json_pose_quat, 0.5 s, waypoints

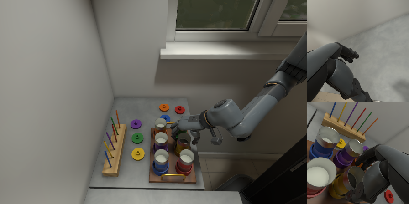R 369 -343 128, -1 -2 -100, 57 -82 1, 64, tips 16 6 124, 27 87 125, 6 87 125, -13 41 59. L 430 85 303, 0 0 -100, -100 0 0, 96, tips 17 13 122, 29 -106 123, 6 -107 125, -18 -107 121. Base. Camera 661 -81 686, -35 -64 -69, -87 49 -1
{"right": {"position": [0.369, -0.343, 0.128], "rotation": [0.009, 0.954, 0.300, -0.009], "gripper": 0.064, "thumb": [0.016, 0.006, 0.124], "index": [0.027, 0.087, 0.125], "middle": [0.006, 0.087, 0.125], "ring": [-0.013, 0.041, 0.059]}, "left": {"position": [0.430, 0.085, 0.303], "rotation": [0.000, -0.707, 0.707, 0.000], "gripper": 0.096, "thumb": [0.017, 0.013, 0.122], "index": [0.029, -0.106, 0.123], "middle": [0.006, -0.107, 0.125], "ring": [-0.018, -0.107, 0.121]}, "base": [0.000, 0.000, 0.000]}

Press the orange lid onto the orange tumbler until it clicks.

{"right": {"position": [0.369, -0.343, 0.156], "rotation": [0.009, 0.954, 0.300, -0.010], "gripper": 0.068, "thumb": [0.016, 0.004, 0.123], "index": [0.028, 0.089, 0.125], "middle": [0.006, 0.089, 0.125], "ring": [-0.013, 0.040, 0.065]}}
